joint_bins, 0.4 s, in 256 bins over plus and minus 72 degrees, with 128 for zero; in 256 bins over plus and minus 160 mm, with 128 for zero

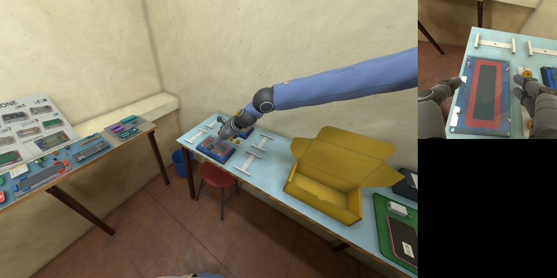R joints 114 33 -121 121 -34 -9 -159, 731 40 73, 32 49 -81, 88 -47 7, 109, tips 0 -66 177, 15 64 178, -15 67 178. Torso joints 556. Base. Camera 141 6 581, 76 10 -64, 12 -99 0

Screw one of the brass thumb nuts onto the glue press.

132 126 129 125 125 135 132 149 128 131 128 128 115 128 128 115 128 128 128 128 128
